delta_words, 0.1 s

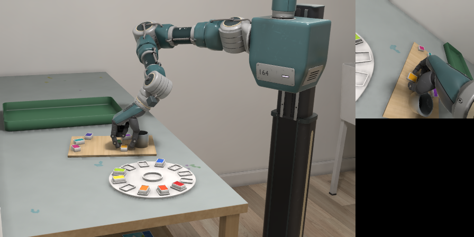R -155 572 1534, 0 100 0, -100 0 -5, 17, tips 15 24 124, 15 69 126, 6 43 74, -10 41 66, -22 39 60. Base. Camera 601, 1 30 95, 100 -3 0

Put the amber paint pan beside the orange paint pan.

R down 3 tipaway 0 close 6t500505500i500494500m500500501r499500499l500500500 B500500500
